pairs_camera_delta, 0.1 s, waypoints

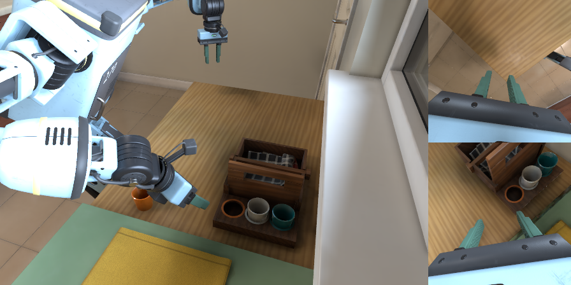R -50 119 668, 44 41 79, 66 45 -60, 72. L -7 -342 1194, 0 79 61, -96 17 -22, 35. Base. Camera 605, 0 -78 -62

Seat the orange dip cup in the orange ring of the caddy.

R: position x=-101 y=-7 z=+11 rotation rx=+0.3 ry=-7.9 rz=-6.3 | L: position x=+0 y=+0 z=+0 | base forward=+0 left=+0 turn_left=+0.0
